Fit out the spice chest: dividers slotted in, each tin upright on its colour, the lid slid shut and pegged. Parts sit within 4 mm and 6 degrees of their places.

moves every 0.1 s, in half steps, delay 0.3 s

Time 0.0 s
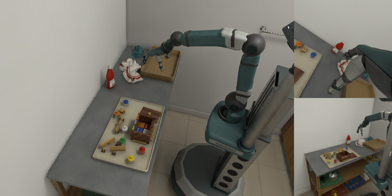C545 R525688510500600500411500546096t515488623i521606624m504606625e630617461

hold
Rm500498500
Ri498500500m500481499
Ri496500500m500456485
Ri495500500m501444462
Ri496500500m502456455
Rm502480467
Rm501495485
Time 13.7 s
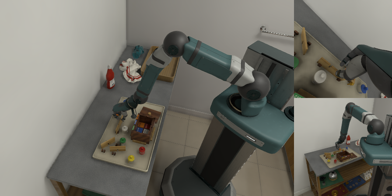C545 R481740450501600504404500527007t515531624i516563625m506543574e539605434

R496520500
R496526500
R498530500
R500524500
R502518498
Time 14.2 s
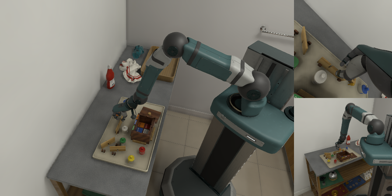C545 R481742450501600504404500527007t515531624i516563625m506543574e539607434

R500510500
hold
R500500500
hold
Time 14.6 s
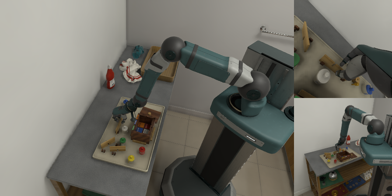C545 R480747450501600504404500527007t515531624i516563625m506543574e538612434

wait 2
Rt500506500i500496500
hold
Rt500506500i500496500
Rt500505500i500495500
Rt500505500
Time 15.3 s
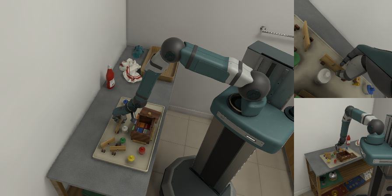C545 R480748450501600504404500527007t515531624i516562625m506543574e537612434

Rt500505500i501495500
Rt500505500i501495500
Rt500507497i501492497m500500499
Rt502514494i503485494m500500497
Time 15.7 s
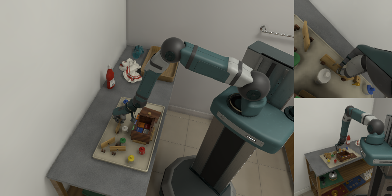C545 R480748450501600504404500527000t515538625i516557626m506543574e537612434

Rt503520491i504480490
Rm500500497
Rt502521491i503480491m500500497
Rm500500497
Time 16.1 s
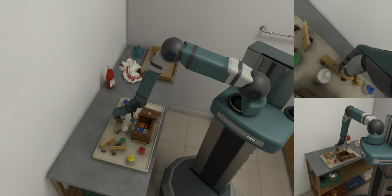C545 R480747450501600504404500527000t515540624i516555626m506543573e537612434

Rm500500497
hold
Rt501520492m500500497
R500492498
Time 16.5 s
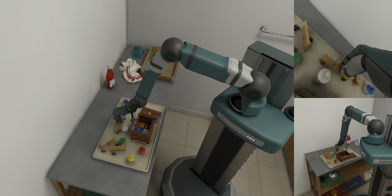C545 R480748450501600504404500527000t516541624i518555625m506543569e537612434

R500478498
R498460498m500501497
R498444500
R502430498
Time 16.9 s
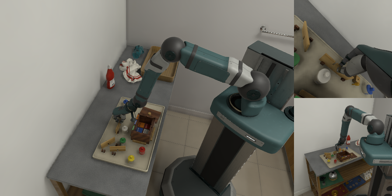C545 R480746450501600504404500527000t516541624i519555626m506544566e538612434

R508418499t505519492m500501499
R521422493
R543444487
R570470481
